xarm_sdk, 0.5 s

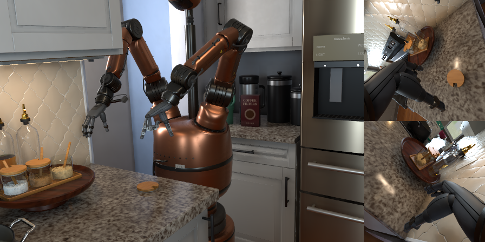R 474 -140 1068, 0 0 -100, 100 0 0, 81, tips 13 -10 103, 18 89 104, 3 90 105, -11 90 102. L 522 201 1101, 11 11 -99, -69 72 0, 61, tips 13 11 103, 13 -89 104, 5 -37 62, -8 -34 56. Camera 1434 947 1382, -80 -56 -20, -57 82 -5
right.set_servo_cartesian([473.9, -140.0, 1068.1, 180.0, 0.0, 90.1])
right.set_gripper_position(850)
right.move_thumb(12.5, -10.3, 103.3)
right.move_index(17.8, 89.0, 104.3)
right.move_middle(3.3, 89.6, 105.3)
right.move_ring(-10.6, 89.9, 102.2)
left.set_servo_cartesian([522.0, 200.9, 1100.8, 179.9, 8.8, -136.4])
left.set_gripper_position(641)
left.move_thumb(12.7, 10.6, 103.2)
left.move_index(13.1, -88.8, 103.9)
left.move_middle(5.3, -36.7, 62.5)
left.move_ring(-8.4, -34.1, 55.5)

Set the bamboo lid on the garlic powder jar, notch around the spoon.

right.set_servo_cartesian([473.9, -140.0, 1068.1, 180.0, 0.0, 90.0])
left.set_servo_cartesian([533.1, 189.2, 1061.7, 179.6, 15.4, -173.8])
left.set_gripper_position(644)
left.move_thumb(12.6, 10.3, 103.3)
left.move_index(13.4, -89.0, 104.2)
left.move_middle(5.4, -36.5, 63.0)
left.move_ring(-8.4, -34.1, 55.4)
